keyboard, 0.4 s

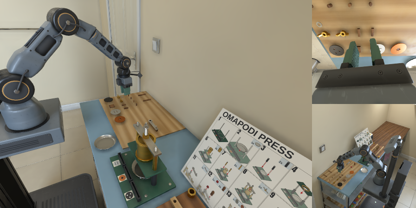R -169 444 923, 4 100 2, 60 -1 -80, 28. Base. Camera 557, 2 49 87, 100 -5 0

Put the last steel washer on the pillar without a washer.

> a34 f35 w100
